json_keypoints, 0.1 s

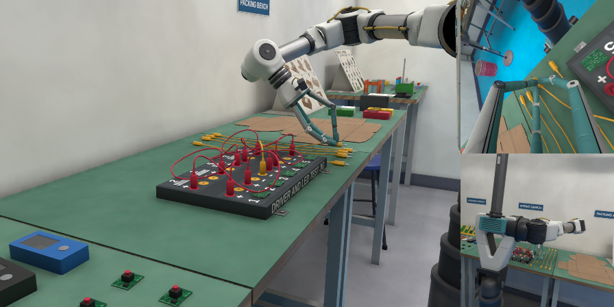R 350 -176 854, -66 -15 -73, 71 17 -68, 2, tips 0 -4 197, 8 2 198, -9 2 198. Base. Camera 107 947 1102, 42 -87 -25, -90 -44 1
{"arm": {"points": [429.4, -158.1, 941.9, 341.8, -178.0, 861.5, 357.6, -174.1, 846.3], "thumb": [0.0, -4.2, 196.9], "index": [8.4, 2.1, 198.4], "middle": [-9.4, 2.4, 198.2]}, "base": [0.0, 0.0, 0.000]}

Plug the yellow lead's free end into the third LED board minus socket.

{"arm": {"points": [416.8, -148.0, 989.4, 341.8, -162.6, 896.3, 357.6, -158.0, 885.0], "thumb": [0.0, -1.4, 196.0], "index": [-3.0, -1.9, 194.3], "middle": [1.4, -1.1, 194.3]}}
